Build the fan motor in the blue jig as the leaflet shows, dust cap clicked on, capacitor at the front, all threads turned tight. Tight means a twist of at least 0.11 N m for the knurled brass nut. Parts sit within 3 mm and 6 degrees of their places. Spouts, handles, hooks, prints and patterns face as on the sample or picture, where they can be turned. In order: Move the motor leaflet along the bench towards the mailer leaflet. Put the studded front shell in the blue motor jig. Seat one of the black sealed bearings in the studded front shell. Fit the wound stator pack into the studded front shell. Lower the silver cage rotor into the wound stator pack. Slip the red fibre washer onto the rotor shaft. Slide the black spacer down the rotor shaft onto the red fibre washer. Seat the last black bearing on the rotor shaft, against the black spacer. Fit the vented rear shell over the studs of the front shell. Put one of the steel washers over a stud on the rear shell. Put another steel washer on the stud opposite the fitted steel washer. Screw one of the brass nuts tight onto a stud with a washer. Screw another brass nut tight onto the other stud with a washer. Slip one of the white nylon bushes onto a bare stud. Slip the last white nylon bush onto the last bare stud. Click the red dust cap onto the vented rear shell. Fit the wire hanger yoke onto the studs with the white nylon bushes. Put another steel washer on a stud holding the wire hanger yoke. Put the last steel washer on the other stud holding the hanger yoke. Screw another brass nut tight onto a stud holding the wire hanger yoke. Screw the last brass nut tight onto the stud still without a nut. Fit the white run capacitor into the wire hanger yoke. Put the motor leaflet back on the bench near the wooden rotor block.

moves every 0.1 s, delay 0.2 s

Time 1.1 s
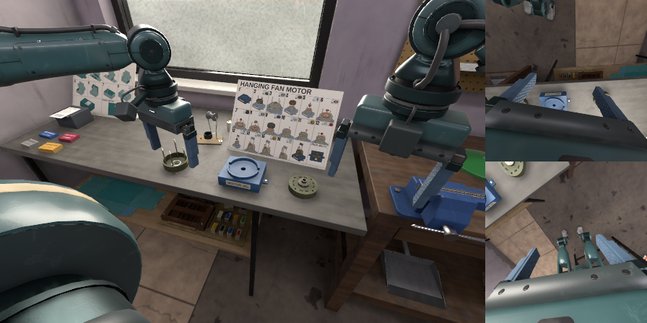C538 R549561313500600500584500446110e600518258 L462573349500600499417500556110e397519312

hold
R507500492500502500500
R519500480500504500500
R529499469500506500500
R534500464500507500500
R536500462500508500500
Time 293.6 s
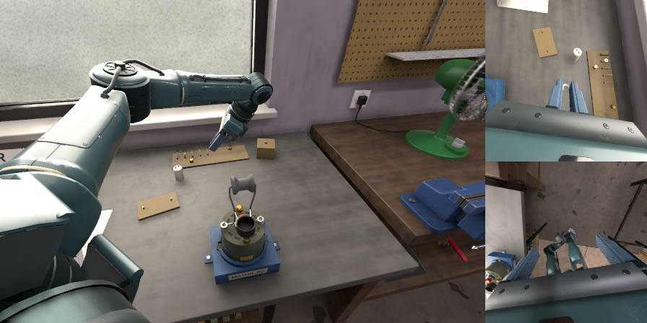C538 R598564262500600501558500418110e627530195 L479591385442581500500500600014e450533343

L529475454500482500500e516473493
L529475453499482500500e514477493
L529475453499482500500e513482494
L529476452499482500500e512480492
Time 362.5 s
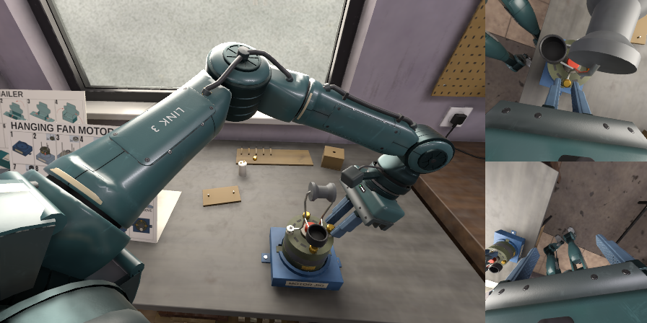C538 R598564262500600501558500418110e627530195 L546599320460592494485501599021e497526330

L499500501500449500479e476499513
L499500500500488500500
L501499499500532500500
L501500499501554501500e524500486
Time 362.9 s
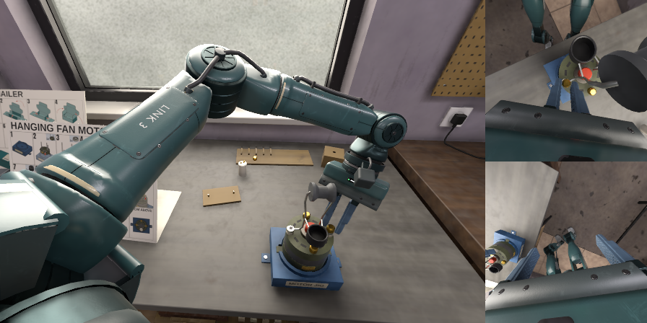C538 R598564262500600501558500418110e627530195 L546599321475591468423501564015e489527334

L501500499500558500500
L500500499500560500500e514492489
L500500499500559500500
L500500499500559500500e502487495
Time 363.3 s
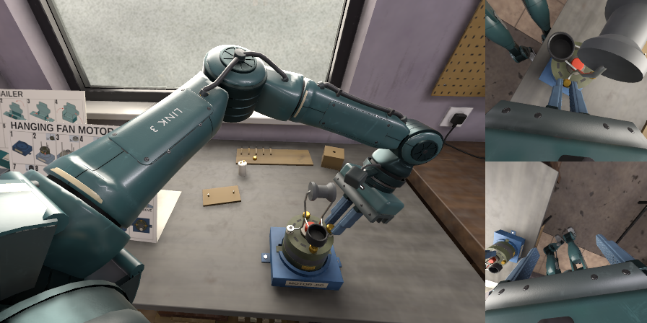C538 R598564262500600501558500418110e627530195 L546599320460592494485501599014e496527331

L499500499500558500500
L499500500500558500500
L499500500500550501510e488490504
L500500500500514501507
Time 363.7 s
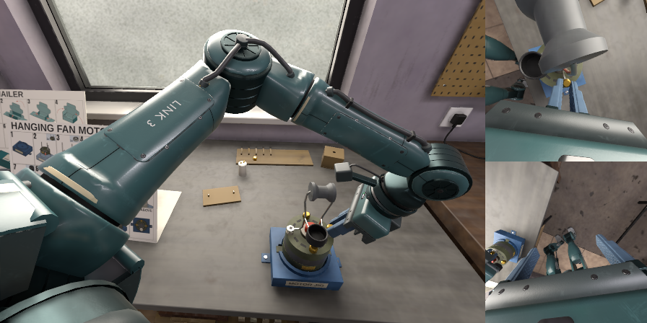C538 R598564262500600501558500418110e627530195 L546599320470592526565500576014e497522329

L500500501500475501500
L501500500499453500500
L501500500499449500500e508510498
L500500500500449500500
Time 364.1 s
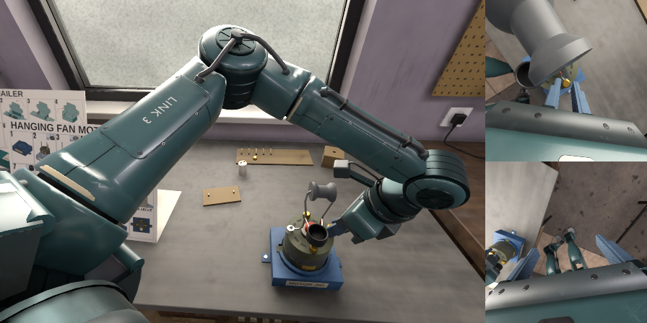C538 R598564262500600501558500418110e627530195 L546599320470591527569501573021e496521329

L500500501500450500500
L500501501500450500500e496508505
L500500502500458500479
L500500500500494500500
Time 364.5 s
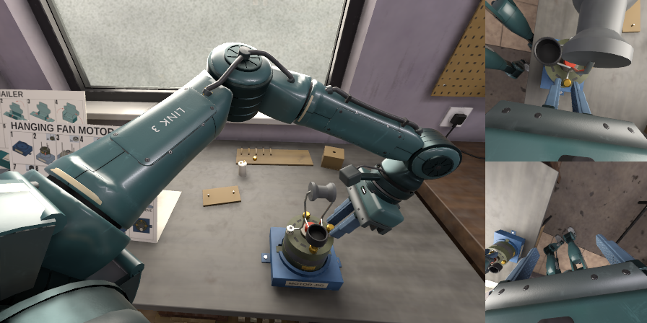C538 R598564262500600501558500418110e627530195 L547599320460592500502501600021e498526329

L500500499500533500500e505494495
L500500499501554500500
L500500499500555500500
L500500500500535500500
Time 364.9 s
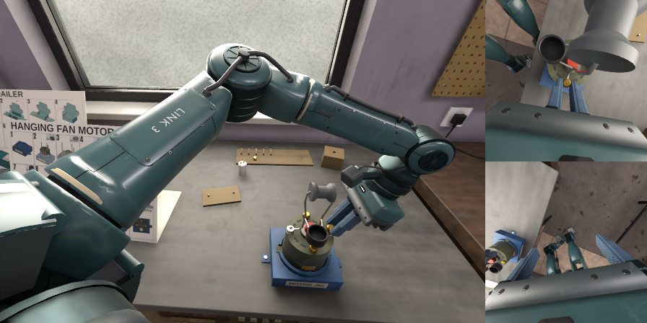C538 R598564262500600501558500418110e627530195 L546599320460592503509501600015e497526329

L500500500500514500500
hold
hold
L500500500500510500500e499495499
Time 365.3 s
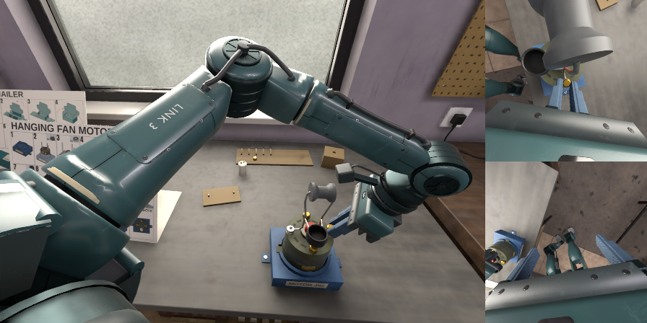C538 R598565262500600501558500418110e627530195 L546599320465592519548500588014e498524329

L500500500500518500500
L500500500500514500500
hold
L500500500500501500500
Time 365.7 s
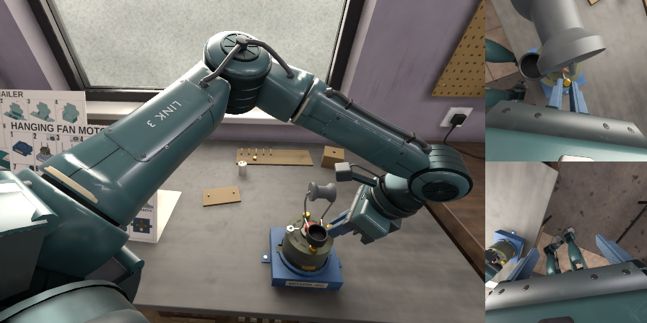C538 R598564262500600501558500418110e627530195 L546599320468592524561501579014e497523329

hold
L500500500500504500500
L500500500500524500500
L499500500500539500510e490491503
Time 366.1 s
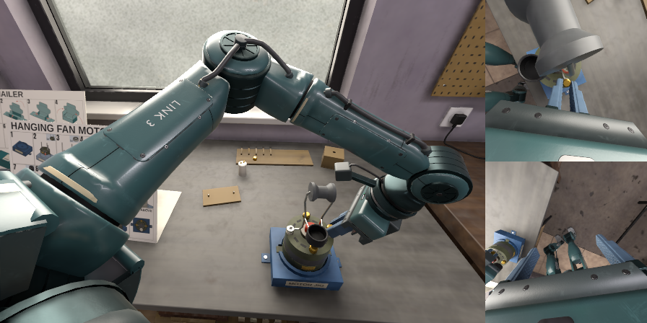C538 R598564262500600501558500418110e627530195 L546599320469592525563501578014e497522329

L500500500500514500507
L500500501500474500500
L501500501499452500500e512510496
L501500501500448500500
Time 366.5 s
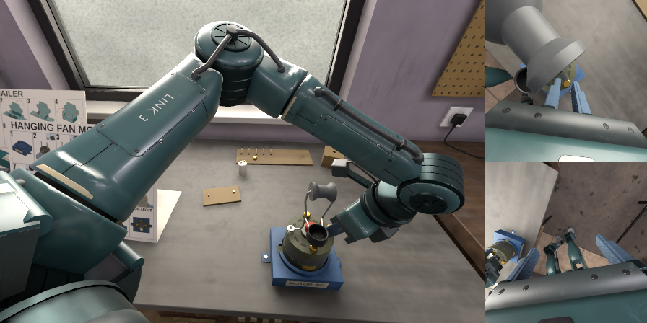C538 R598564262500600501558500418110e627530195 L546598320476592532580500561021e495520330

L500500500500447500500
L500500500500448500500e500510503
L500500501500449500500
L500500502500454500479
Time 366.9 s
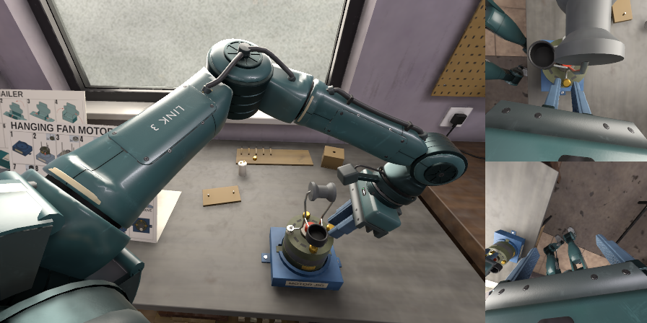C538 R598564262500600501558500418110e627530195 L547599320461592506517500598021e498525329

L500500501500486500500e497501502
L500500499500520500500
L500500499500538500500
L500500499500542500500e505493495
